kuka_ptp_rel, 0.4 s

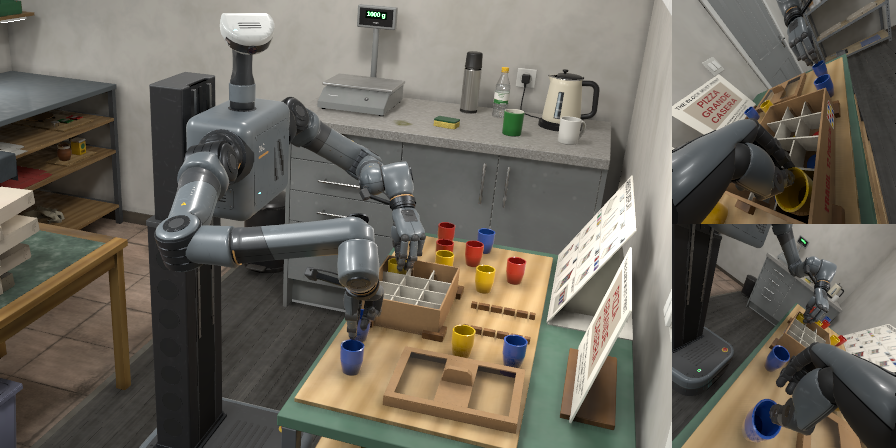R joints 17 74 -6 95 115 -93 -71, 475 -390 103, -6 4 -100, 1 100 3, 24, tips 16 27 123, 25 67 125, 6 67 124, -13 40 67. L joints 38 46 -51 127 47 -62 24, 483 -16 83, 2 -11 -99, -60 79 -10, 0, tips 17 -40 123, 24 -52 124, 6 -50 124, -13 -42 56. Torso joints 635. Base. Camera 824 -1721 878, -27 89 -37, 95 31 5

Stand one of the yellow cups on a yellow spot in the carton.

R: PTP_REL {A1 0.06, A2 -0.03, A3 -0.04, A4 -0.03, A5 -0.02, A6 -0.02, A7 0.01}
R: GRIP(24.4)
L: PTP_REL {A1 -0.47, A2 -0.19, A3 -0.50, A4 -0.39, A5 -0.70, A6 0.57, A7 -0.16}
